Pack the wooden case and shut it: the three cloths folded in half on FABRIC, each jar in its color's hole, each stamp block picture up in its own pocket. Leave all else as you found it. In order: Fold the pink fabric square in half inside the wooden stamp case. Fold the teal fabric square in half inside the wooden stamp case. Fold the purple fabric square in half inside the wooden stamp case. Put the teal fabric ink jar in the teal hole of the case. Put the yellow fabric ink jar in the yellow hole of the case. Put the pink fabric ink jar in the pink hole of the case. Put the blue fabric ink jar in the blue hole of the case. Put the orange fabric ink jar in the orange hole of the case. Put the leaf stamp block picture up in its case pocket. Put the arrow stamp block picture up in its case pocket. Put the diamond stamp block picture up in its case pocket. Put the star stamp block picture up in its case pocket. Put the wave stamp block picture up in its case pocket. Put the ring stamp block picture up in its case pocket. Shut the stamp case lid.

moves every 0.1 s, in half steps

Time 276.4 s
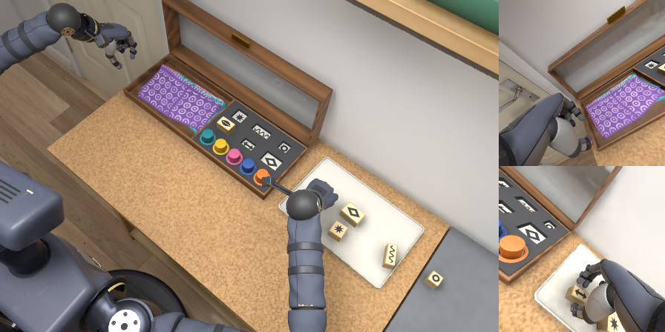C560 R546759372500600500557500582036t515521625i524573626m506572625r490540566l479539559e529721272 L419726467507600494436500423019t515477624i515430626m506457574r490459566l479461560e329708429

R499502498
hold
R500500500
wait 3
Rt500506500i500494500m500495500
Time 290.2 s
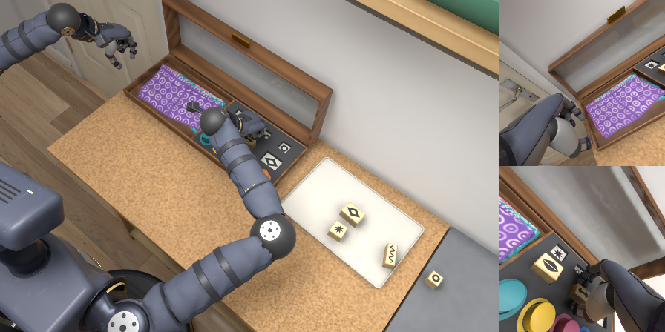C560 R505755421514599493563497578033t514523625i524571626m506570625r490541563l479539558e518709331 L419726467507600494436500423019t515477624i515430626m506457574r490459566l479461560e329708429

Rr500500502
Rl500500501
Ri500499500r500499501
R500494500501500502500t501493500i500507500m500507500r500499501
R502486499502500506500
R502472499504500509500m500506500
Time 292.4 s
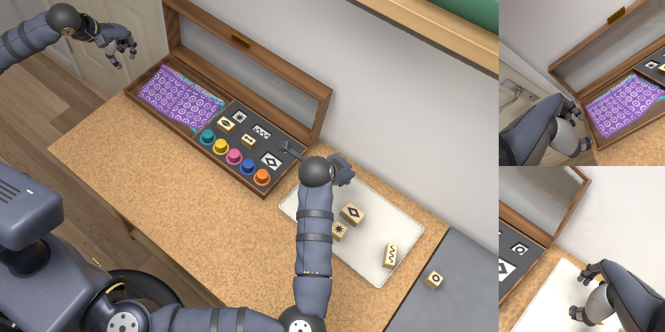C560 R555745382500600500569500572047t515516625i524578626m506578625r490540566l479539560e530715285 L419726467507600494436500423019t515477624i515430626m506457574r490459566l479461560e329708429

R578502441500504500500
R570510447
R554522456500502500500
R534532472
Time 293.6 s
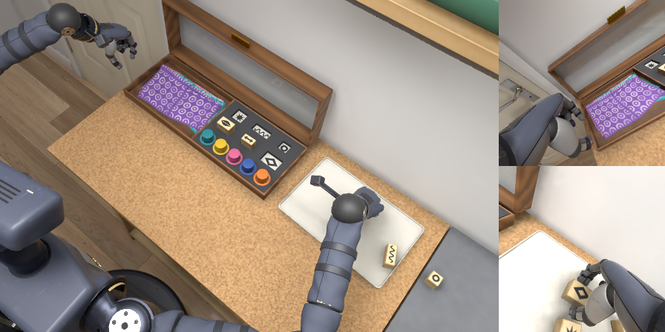C560 R574759367499600500571501570047t515516625i524578626m506578625r490540566l479539560e530722275 L420726467507600494436500423019t515477624i515430626m506457574r490459566l479461560e329708429

hold
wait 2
Rt500508500i500493500m500495500
hold
Ri500493500m500495500
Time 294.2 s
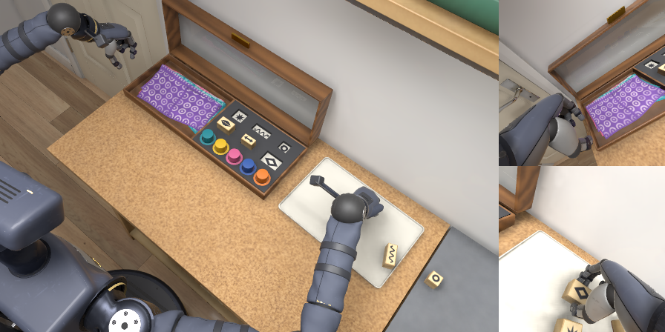C560 R574759367499600500571501570037t515521625i524573626m506574625r490540566l479539560e530722275 L419726467507600494436500423019t515477624i515430626m506457574r490459566l479461560e329708429

Rt500506500i500492500m500495500
Rt500500499i500497499m500495500
Rm500495500
Rt500507498i499495498m500499499
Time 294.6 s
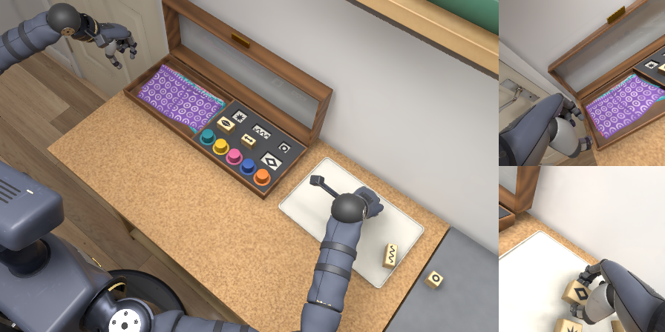C560 R574759367499600500571500570034t515521624i524569625m506569626r490540566l479539560e530722275 L419726467507600494436500423019t515477624i515430626m506457574r490459566l479461560e329708429

Rt501516497i499492498m500497498r500500498l500501498
Rt502522495i499490498m500495497r500500497l501500497
Ri499489498m500493497l501501497
Rm499492498r500500497l501501497
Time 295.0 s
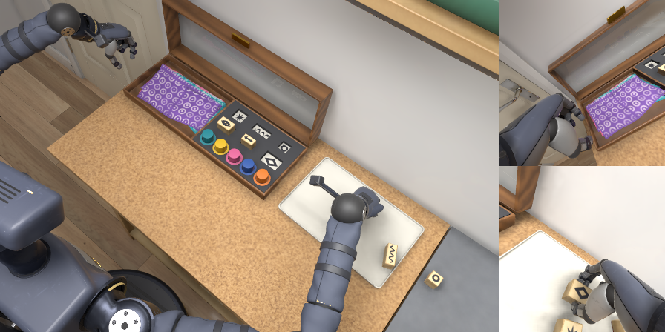C560 R574759367499600500571501570031t515524624i524569626m507570625r490540563l479540557e530722275 L419726467507600494436500423019t515477624i515430626m506457574r490459566l479461560e329708429

Rr500500497
Rl500500498
Rr500500497l500500498
hold
Rr500501497l500501498
hold
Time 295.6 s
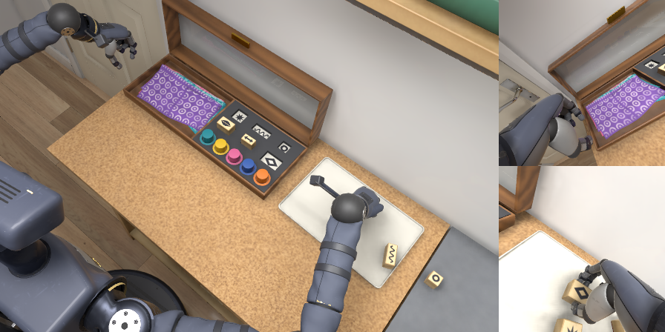C560 R574759367499600500571500570031t515524624i524569626m506570625r490540559l479540553e530722275 L419726467507600494436500423019t515477624i515430626m506457574r490459566l479461560e329708429

R500494500
R500482500r499501499l500501498
R500466500
R500450500e498478504
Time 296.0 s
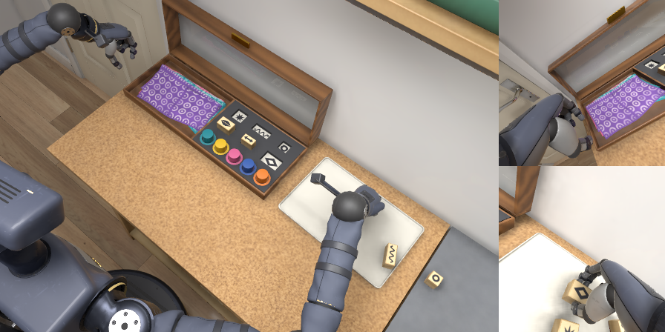C560 R574756367499600500571501570031t515524624i524569626m506570625r490542557l478542551e530721276 L420726467507600494436500423019t515477624i515430626m506457574r490459566l479461560e329708429

R495440504r500501499
R489434508500500497500
R471448522
R449468539500498500500
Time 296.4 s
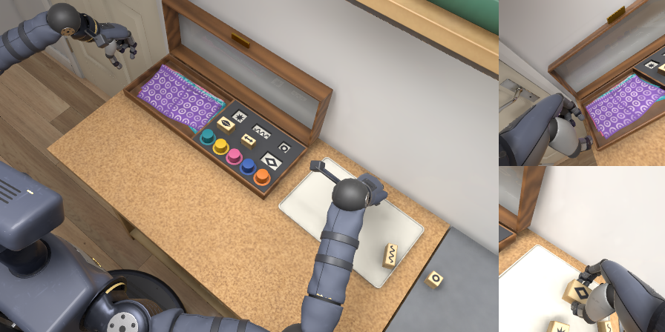C560 R571743370501600500571499570031t515524624i524569626m506570625r490542556l478542551e529716278 L419726467507600494436500423019t515477624i515430626m506457574r490459566l479461560e329708429

R433486551
R428496557500496500500
R428500557500496500500
R427500556498496501500
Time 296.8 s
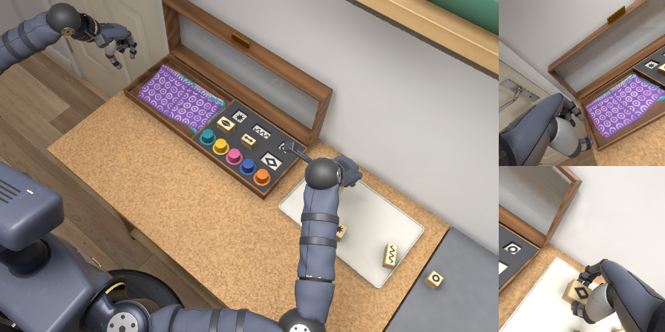C560 R557742381500600500570500572031t515524624i524569626m506570625r490542556l478542551e530714286 L419726467507600494436500423019t515477624i515430626m506457574r490459566l479461560e329708429

R425500557500496500500
R425500557500496500500
R425500557500496500500e495484549
R425498557e491478554
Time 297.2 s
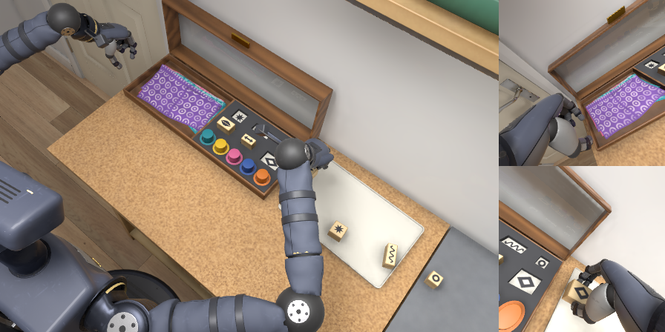C560 R541742393500600500567500574031t515524624i524569626m506570625r490542556l478542551e529711296 L420726467507600494436500423019t515477624i515430626m506457574r490459566l479461560e329708429

R427498556500496500500
R428500555
R438508547500496500500
R454520535
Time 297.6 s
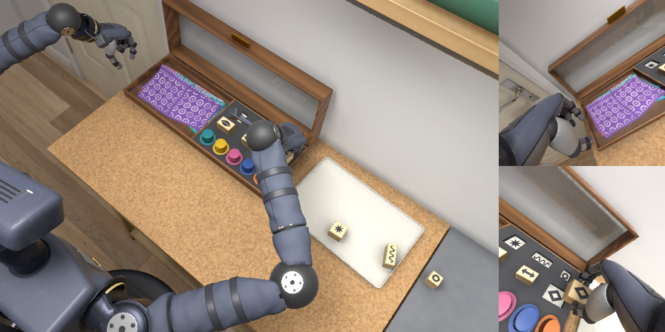C560 R526742404501600500566500575031t515524624i524569626m506570625r490542556l478542551e527709308 L419726467507600494436500423019t515477624i515430626m506457574r490459566l479461560e329708429

R473528521
R489532508
R497530502t504519495i498488497m500492497r500501500
R500526500
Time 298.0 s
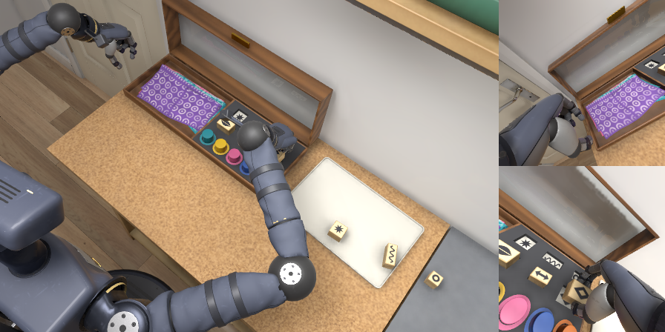C560 R522749407501600500565500576031t515524624i524569626m506570625r490542556l478542551e526711311 L419726467507600494436500423019t515477624i515430626m506457574r490459566l479461560e329708429

R502518499
hold
hold
Rt501519495
